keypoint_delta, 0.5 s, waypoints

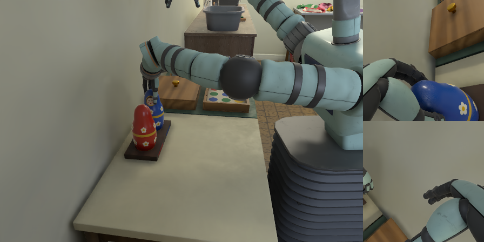R 3 103 981, 0 100 0, -100 0 1, 81, tips 13 -10 103, 18 89 104, 3 90 105. L -106 376 836, 0 100 1, 42 0 -91, 46, tips 12 -9 105, 20 -67 105, 5 -68 106. Base. Camera 508, -1 49 87, 100 1 0

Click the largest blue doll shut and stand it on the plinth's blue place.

R500500500499501500499501500 L499501501506499487496500510t500508500i500492500m500492500 B500500500
